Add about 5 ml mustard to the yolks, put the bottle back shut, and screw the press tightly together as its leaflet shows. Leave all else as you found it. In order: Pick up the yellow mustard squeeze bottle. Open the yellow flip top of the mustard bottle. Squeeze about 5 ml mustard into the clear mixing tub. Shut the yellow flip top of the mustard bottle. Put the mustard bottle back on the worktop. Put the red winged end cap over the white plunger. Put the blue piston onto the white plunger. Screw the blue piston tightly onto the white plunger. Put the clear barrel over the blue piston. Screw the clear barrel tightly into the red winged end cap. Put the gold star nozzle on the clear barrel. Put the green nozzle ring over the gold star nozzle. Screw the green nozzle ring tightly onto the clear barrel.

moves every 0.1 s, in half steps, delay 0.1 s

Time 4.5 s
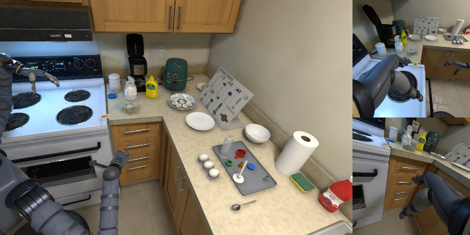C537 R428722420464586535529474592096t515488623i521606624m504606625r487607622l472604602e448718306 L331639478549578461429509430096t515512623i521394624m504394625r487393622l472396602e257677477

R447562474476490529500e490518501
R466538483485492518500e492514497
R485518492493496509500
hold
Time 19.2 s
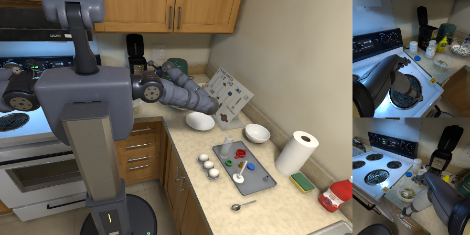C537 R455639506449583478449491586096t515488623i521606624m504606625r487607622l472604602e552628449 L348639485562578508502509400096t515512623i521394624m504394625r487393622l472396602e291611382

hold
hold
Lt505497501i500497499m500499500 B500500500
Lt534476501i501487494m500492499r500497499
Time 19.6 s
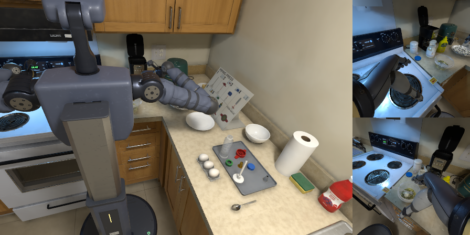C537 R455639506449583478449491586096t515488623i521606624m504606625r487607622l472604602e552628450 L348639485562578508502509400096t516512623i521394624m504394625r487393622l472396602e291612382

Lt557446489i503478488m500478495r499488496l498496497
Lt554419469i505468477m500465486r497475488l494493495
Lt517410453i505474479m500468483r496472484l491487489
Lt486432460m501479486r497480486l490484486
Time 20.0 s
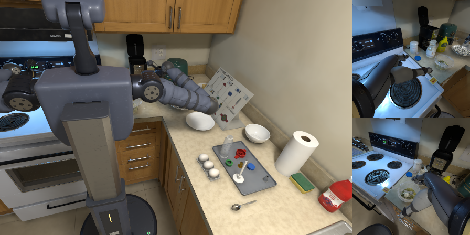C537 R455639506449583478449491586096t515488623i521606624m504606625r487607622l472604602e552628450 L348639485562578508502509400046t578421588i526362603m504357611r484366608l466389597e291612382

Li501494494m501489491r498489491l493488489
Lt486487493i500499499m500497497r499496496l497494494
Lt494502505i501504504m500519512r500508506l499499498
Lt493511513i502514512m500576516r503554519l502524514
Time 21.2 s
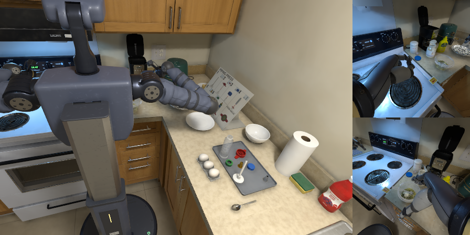C537 R455639507449583479449491586096t515489623i521605625m504606625r487606622l472604602e552629449 L348639485562578508502509400000t533421594i529390622m505460564r490463560l478462557e291612382

R546498543493508507500i500494501m500495500r500495500l500497502
R566500562490512511500t500505500i500496500m500495500r500495500l500496502
R576498574490516515500t500505501m500499500
R580498576490516515500t500512502i500495501m500497500
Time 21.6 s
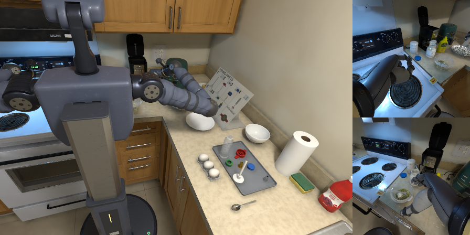C537 R468638519440577478458493591087t515496624i521597625m504599625r488599622l472599605e551631447 L348639485562578508502509400000t533421594i529390622m505460564r490463559l478462555e291612382

R580498576492516513500t500501500i500499500
R578498576492516515500i500501500
R570506577491518517500t500495499
R559522583491520517500i500501500
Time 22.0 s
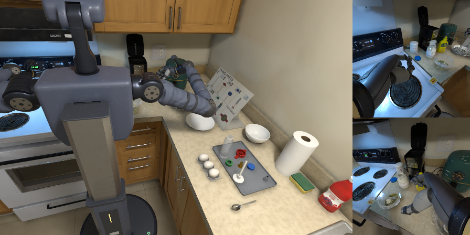C537 R485638536429568482470495595085t515498625i521597626m504598625r488598622l472598605e549633450 L348639485562578508502509400000t533421595i529390622m505460564r490463559l478462555e291612382

R536542586493522517500
R508558584493522519500
R489570579493522519500
R481576576495522520500
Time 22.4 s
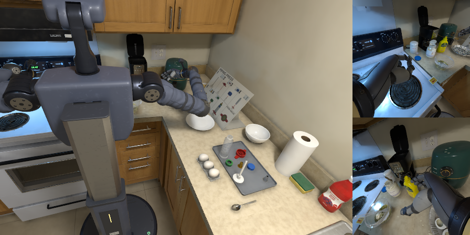C537 R488649555417555490486498599086t515496624i521597626m504598625r488598622l472598605e541640459 L348639485561578508502509400000t533421595i529390622m505460564r490463559l478462555e291612382

R479578574495522518500
R479576574497522518500
R477568561498518516500
R473558534499510508500
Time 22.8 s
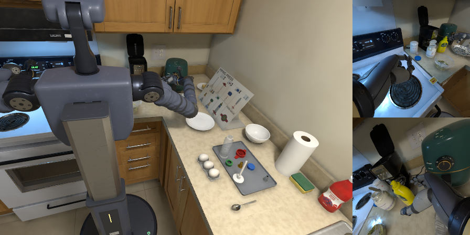C537 R483665571410543501501500600086t515496624i521597626m504598625r488598622l472598605e527650467 L348639485561578508502509400000t533421595i529390622m505460564r490463559l478462555e291612382

R478538513500504502500
hold
R498502500
hold
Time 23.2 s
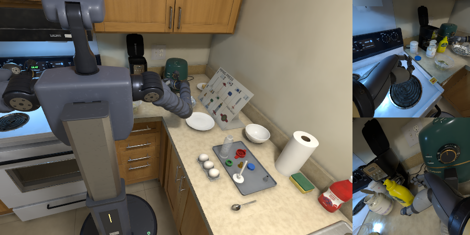C537 R480670573409542502502500600086t515496624i521597626m504598625r488598622l472598605e523652468 L348639485562578508502509400000t533421595i529390622m505460564r490463559l478462555e291612382

R500500500
R494504501500502500500
R483516504500506500500
R469530506500510500500
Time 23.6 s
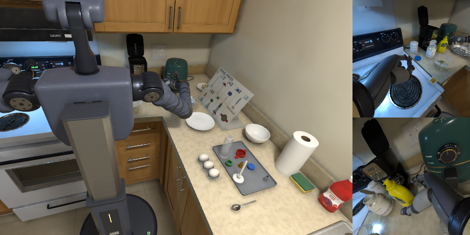C537 R479671573409542504504500600086t515496624i521597626m504598625r488598622l472598605e523653468 L348639485562578508502509400000t533421595i529390622m505460564r490463559l478462555e291612382

R456542508500512500500
R450544507500510500500t500508500i500493500m500492500r500492500l500497502
R457536506t500502500i500501500m500499500r500495500l501496502
R467528505t500507501i500497500m500498500r500495500l501495502
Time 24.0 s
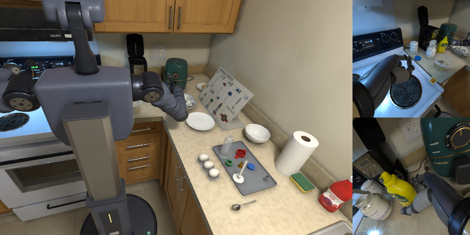C537 R468681575410542510511500599079t515501625i521595626m504594625r488592622l472595607e516658467 L348639485562578508502509400000t533421595i529390622m505460564r490463559l478462555e291612382

R475520503t500504500i500497500m500495500r500496500
R484514502t500510500i500490500m500488500r500488500l500491502
Ri500490499m500488500r500488500l500486501
Rt500509500i500490500m500488500r500488500l500485501
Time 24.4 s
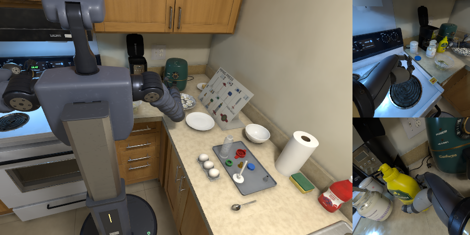C537 R465683576410542510511500599062t515509625i521586626m504584625r488583622l473585609e513659468 L348639485562578508502509400000t533421595i529390622m505460564r490463559l478462555e291612382

Rt500509500i500489500m500488500r500488500l500488500
Rt500509500i500488500m500488500r500488500l500488500
Rt500509500i500488500m500488500l500488500
Rt500497500i500487500m500501500r500502499l500495500
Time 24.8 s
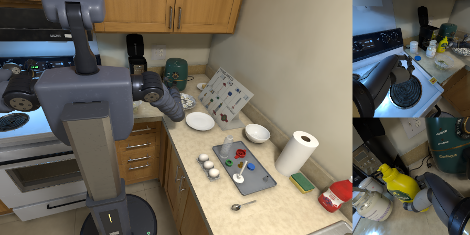C537 R466683576410542510511500599046t515513625i521574626m504574626r487573622l473569609e513659468 L348639485562578508502509400000t533421595i529390622m505460564r490463559l478462555e291612382

Rt500507499i500499500m500499499r500498499l500502500
Rt500516497i500497498m500498498r500498499l500504500
Rt501525496i500496498m500495498r500498500l500503500
R500500500t501521496i500493498r500498500l500500499
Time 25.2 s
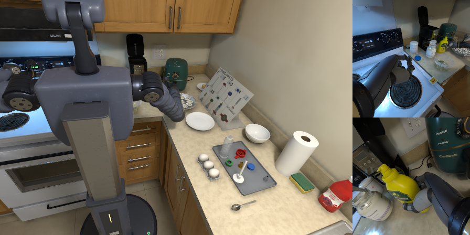C537 R465683575410542510511500599045t516514625i521574625m504574625r487573622l473571609e513659467 L348639485562578508502509400000t533421595i529390622m505460564r490463559l478462555e291612382

Rt500522496i500490498m500492498l500499500
Rt500521496r500497499
Ri499489498r500496499
Rl500499500
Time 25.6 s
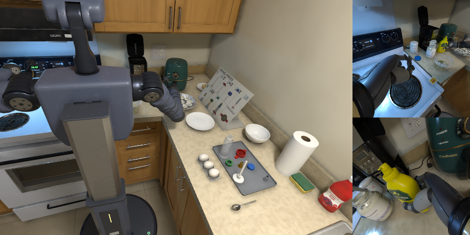C537 R465683575410542510511500599045t516514624i521574625m504574625r487573621l473571609e514659467 L348639485562578508502509400000t533421595i529390622m505460564r490463559l478462555e291612382

R502492500 L512498502500500498500
R502480500500502500500 L532494505499500492500
R499466496 L559492509498500486500
R492454485500498500500e532488490 L583488510499502480500
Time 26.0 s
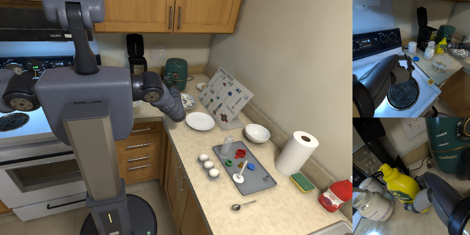C537 R465680575410543511512500599045t515514624i520574625m503574625r487573621l472570609e516658467 L355638486566575508502508400000t533421595i529390622m505460564r490463559l478462555e292618385

R481446463e542488478 L596486510497502477500
R470444439500496500500e546492462 L602484511497500477500
R460446424502494500500e545492456 L601484513497500475500
R457446417502492502500 L599486512497502475500
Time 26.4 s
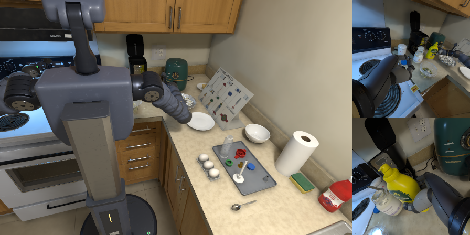C537 R458668561410543508508499600045t515514624i520573625m503574625r487573621l472570609e525656459 L380634490580560505502505400000t533421595i529390622m505460564r490463559l478462555e298633399

R455446417500492502500 L600488510497500475500
R454448415500492500500 L601486513497500475500
R454452413500492502500 L601486513499500476500
R452460410500492502500 L599486512499500478500
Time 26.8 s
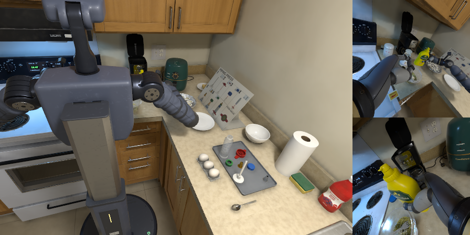C537 R449659545410543504504500600045t515514624i520573625m503574625r487573621l472570609e532654450 L400631492589546504502503400000t533422595i529390622m505460564r490463559l478462555e310648413

R452464410500492500500 L600488510497500477500
R451466408500492500500 L602486511497498475500
R457470419500494502500 L590488509497498477500
R466478439500494502500 L568490508498500484500
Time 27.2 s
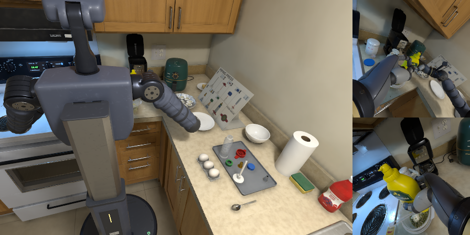C537 R439652525410543499499500600045t515514624i520573625m503574625r487573621l472570609e532657442 L422627495595530503503500400000t533422595i529390622m505460564r490463559l478462555e328661424

R479484461 L542494504499500490500
R490492482
L502500500
hold
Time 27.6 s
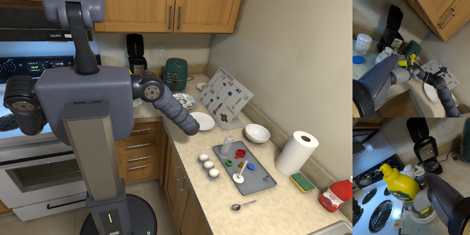C537 R436650520409542498498500600045t515514624i520573625m503574625r487573621l472570609e532658441 L428627496597526503503500400000t533422595i529390622m505460564r490463559l478462555e334663425

R500498500
Rt503530494i500486497m501491498r501496499l499499500 L510502497
Rt503532493i500485497m501490498 L533506497
Rr501495499l499498500 L540506502
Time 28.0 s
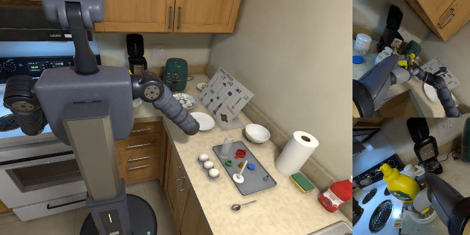C537 R436650520409542498497500600044t515514624i520573625m504574625r487573621l472570609e532658441 L431627495597526503503500400000t533422595i529390622m505460564r490463559l478462555e337665426

Rt503532492l500498500 L531504509
Ri500484496l501497500 L518500515
Rl501498500 L505500519
Rt502532492m501489497 L497498518
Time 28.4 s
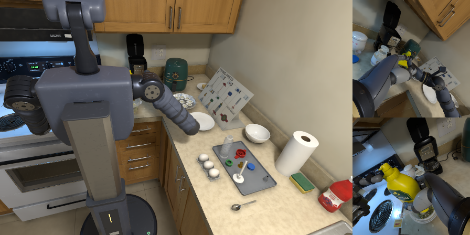C537 R437650521409542498497500600044t516514624i521573625m504574626r487573621l472569609e532658441 L436628499597526503503500400000t533422595i529390622m505460564r490463559l478462555e342665429

L498498514
L499498508
L500498502
L500494498500498500500i500499499
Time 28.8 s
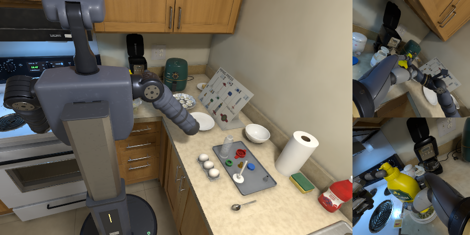C537 R437650521409542498497500600044t516514624i521574625m504574626r487572621l472569609e532658441 L435627501597526503503500400000t533422595i529390622m505460564r490463559l478462555e342664431

L500490498i500498499
L500488498i500499499
L500486500
Rt500532492 L500486502
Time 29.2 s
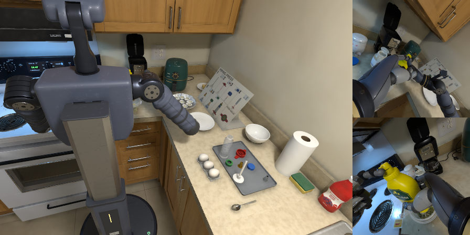C537 R436650521409542498497500600044t516514624i521574625m504573626r487572621l472569609e532658441 L435625501597526503504500400000t533422595i528390621m505460564r490463559l478462555e343664432

L501486506
L501486510
L500488516
L499492524
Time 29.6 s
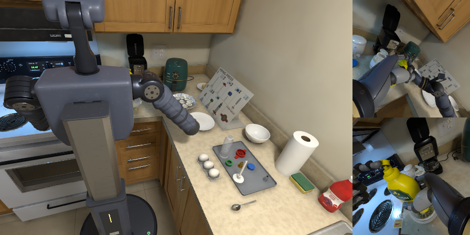C537 R436650521409542498497500600044t516514624i521574625m504574626r487572621l472569609e532658441 L435622503597526503504500400000t533422595i529390621m505460564r490463559l478462555e343662436

L498496530i500500501
L498494526
L500486514
Rt500532492l502499500 L492484503i499501500
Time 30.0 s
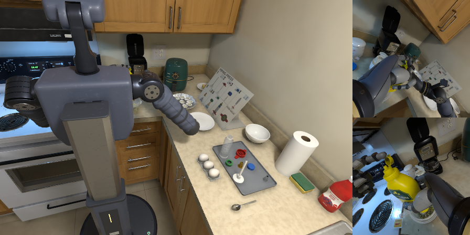C537 R436650521409542498497500600044t516514624i521573625m504573626r487572621l472569609e532658441 L435621509597526503503500400000t533422595i529390622m505460564r490463559l478462555e344660440

L470490498i500500499
L444494496
L420492497
L408492495
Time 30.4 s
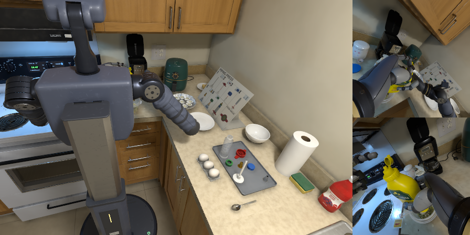C537 R437650521409542498497500600044t515514624i521573625m504574626r487573621l473569610e532658441 L424619509596526504504500400000t533422595i529390621m505460564r490463559l478462555e335658436

L404492494
L416492496
L438494497
L462496497
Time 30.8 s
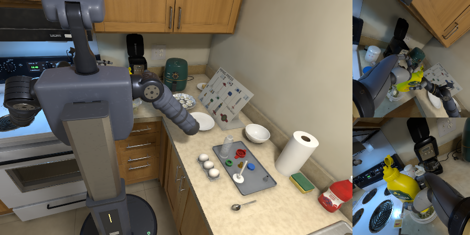C537 R436650520409542498497500600044t515514624i521573625m504574626r487573621l473569610e532658441 L406617508597526504504500400000t533422595i529390621m505460564r490463559l478462555e322653429

hold
L498500500
hold
Rm500489497l500499499
hold
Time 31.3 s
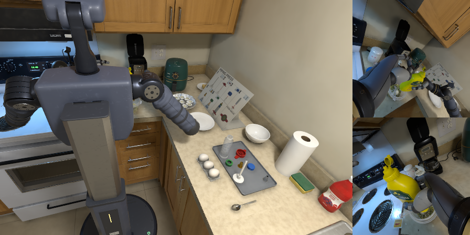C537 R436650521409542498497500600044t515514624i521573625m504574626r487573621l473569610e532658441 L404617508597526503504500400000t533422595i529390621m505460564r490463559l478462555e321653428

hold
R498496498
hold
hold
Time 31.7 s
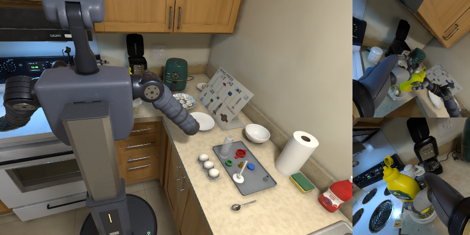C537 R436650520409542498497500600044t515514624i521573625m504574626r487573621l472570609e532658441 L404617508597526503504500400000t533422595i529390621m505460564r490463559l478462555e321653428

R500498498
hold
R502498500502500498500t501530493i500485497m501490497
R503496505516498488500t501527494i500487497
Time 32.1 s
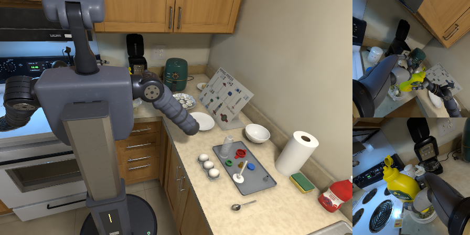C537 R436650520410543498497499600044t515514624i521573625m504574626r487573621l472570609e532658441 L404617508597526503504500400000t533422595i529390621m505460564r490463559l478462555e321653428

R506496513532496474500t500525495i500488497m501491497r501496499
R509496522554496461500t500524496i500489498
R512494526570494451500t500523496i500490498m500492498
R510494526576494448500t501523496m500493498r500497499
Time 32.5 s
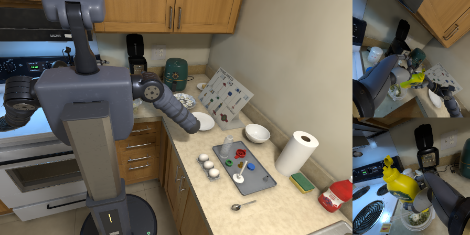C537 R439651526424564515489464593045t514513625i521572625m504573625r488572621l473569609e534656443 L404617508597526503504500400000t533422595i529390621m505460564r490463559l478462555e321653428

R510494526580494451500t501523496i500492498
R509496522582494453500
R507496519583492455500
R505498519585492460500t501522497i500492499
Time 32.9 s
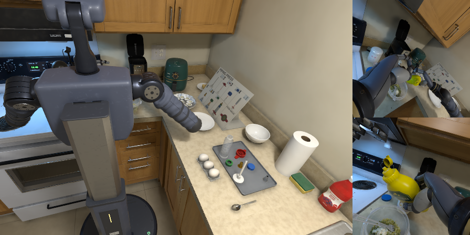C537 R441651532445567549467428561045t515513625i521573625m504573625r488572621l473569609e535655442 L404617508597526503504500400000t533422595i529390621m505460564r490463559l478462555e321653428

R506498517586494462500
R504500515586494464500r500498500
R504502515587492468500t500522497
R504506513589492470500
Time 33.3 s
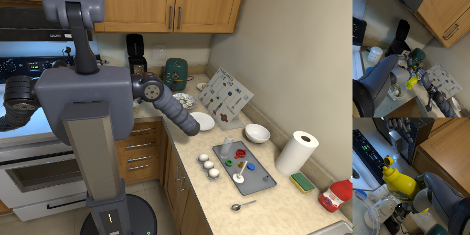C537 R443650537458537583442419506045t516512625i521573625m504573625r488572621l473569609e530660438 L404617508597526503504500400000t533422595i529390621m505460564r490463559l478462555e321653428

R504508513587494472500
R505506511570494480500
R503502507550494487500t497521496r500498500
R502500502527498494500
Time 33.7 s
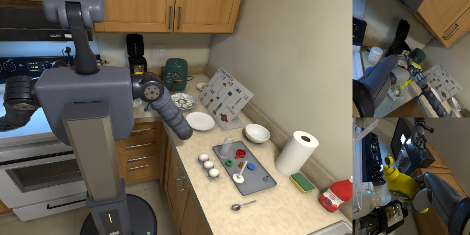C537 R444650540456493590430440461045t517513625i521573626m504572625r488571621l473569609e522666439 L404617508597526504504500400000t533422595i529390621m505460564r490463559l478462555e321653428

R500498500508500497500
hold
hold
Rt497526495i499490498r500497499
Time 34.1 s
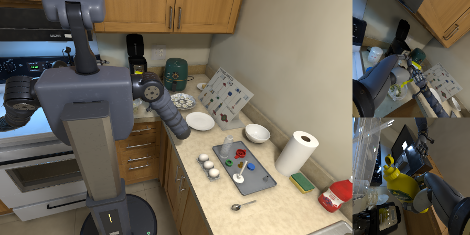C537 R444650541456487589429445456045t517513624i521573626m504573625r488571621l473569609e521666440 L404617508597526504504500400000t533422595i529390621m505460564r490463559l478462555e321653428

Rt498532493i499487497m500492498r500496499
Rt498533493i499486497m500491498l500499500
Rt498533492
Rm501491497r501496499
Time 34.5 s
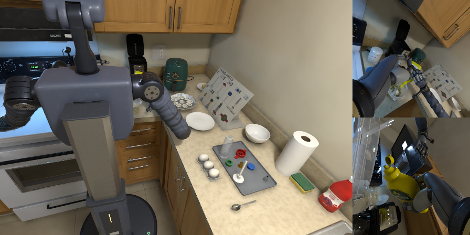C537 R444650541456487589429445457044t517513625i521573625m504572625r487571621l473568609e521666440 L404617508597526503504500400000t533422595i529390621m505460564r490463559l478462555e321653428

Rt497533492
Rt497532493
hold
hold
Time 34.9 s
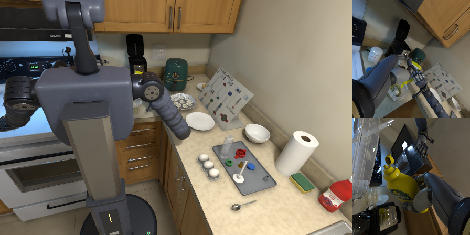C537 R444650541456487589429445457044t517513625i521573625m504572625r488571621l473568609e521666440 L404617508597526503504500400000t533422595i529390621m505460564r490463559l478462555e321653428

hold
hold
hold
hold
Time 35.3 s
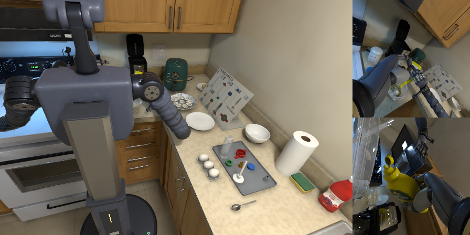C537 R444650541456487589429445457044t517513625i521573625m504572625r488571621l473568609e521666440 L404617508597526503504500400000t533422595i529390621m505460564r490463559l478462555e321653428

hold
hold
Rt496532492
hold
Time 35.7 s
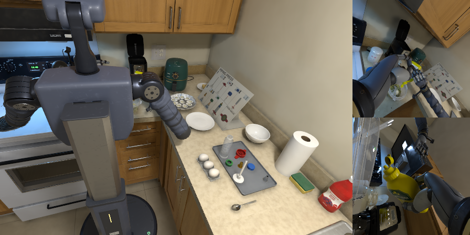C537 R444650541456487589429445457044t517513625i521573625m504572625r488571621l473568609e521666440 L404617508597526503504500400000t533422595i529390621m505460564r490463559l478462555e321653428

hold
R500496498502500500500t496529494i500488497m500492498r500497499
Rt496527495i500489498m500493498
R500498500t496525495i500490498
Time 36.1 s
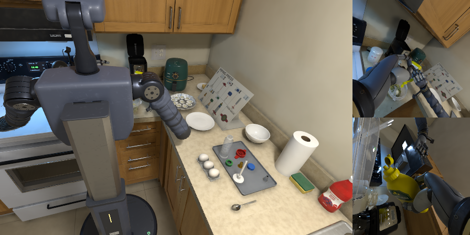C537 R444650540456487589429445456044t516513625i521572625m504573625r488571621l473568609e521666440 L404617508597526503504500400000t533422595i529390621m505460564r490463559l478462555e321653428

R500498500498500500500t496524495i500491498r500497499
R499494496481502503500t496523496m500494498r500498500
R497490492460502510500i500492498
R494488485439504519500t496522496
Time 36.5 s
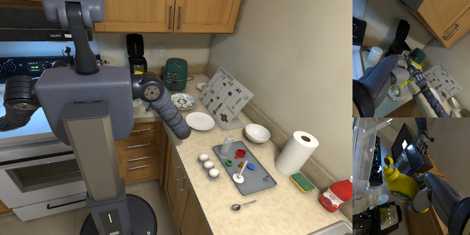C537 R444650541457495590430439463045t515512625i522572625m504573625r488572621l473568609e524665439 L404617508597526503504500400000t533422595i529390621m505460564r490463559l478462555e321653428

R494488483420506525500
R495488481413506530500
R495490481413506532500t498522497i499493499r500497499 L502498500500500502500
R495494481414506536500i499494499m500495499 L515496508500502514500
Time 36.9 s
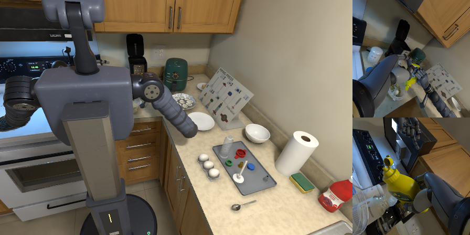C537 R443650537457540581444418511045t514512624i522572625m504572625r488572621l473568609e533658439 L404617508597526503504500400000t533422595i529390621m505460564r490463559l478462555e321652428

R495494481416508538500 L534492519500502528500
R495496479417506541500 L555496528500500542500
R497498477417506543500 L570504534499500550500
R495498477419506545500 L574520531498502542500
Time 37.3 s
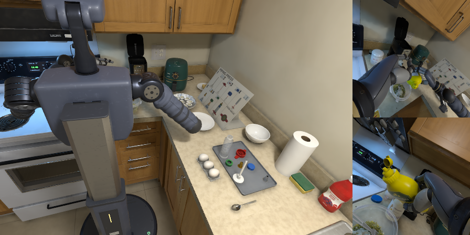C537 R441651531443568546470430565045t514512625i521572625m504573625r487572621l472568609e535654443 L413618513587548502503500400000t533422595i529390621m505460564r490463559l478462555e326643446

R494498473420506547500 L571532524500502530500
R490498470422506549500t501522497r500498499 L557524512500500516500
R488498468426506550500 L542508502
R488498474441506544500 L523502497
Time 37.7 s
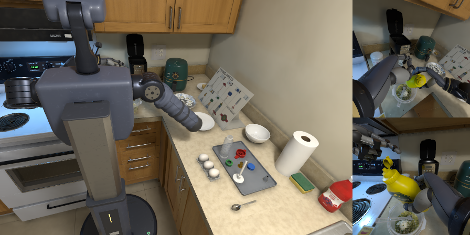C537 R438651524420559509492474596045t513512625i521572625m504573626r487572621l472569609e534655443 L427623517577564501501500400000t533422595i529390621m505460564r490463559l478462555e335640456

R493498481459504532500 L507500497
R495498489477502517500t503522497
hold
R500496500
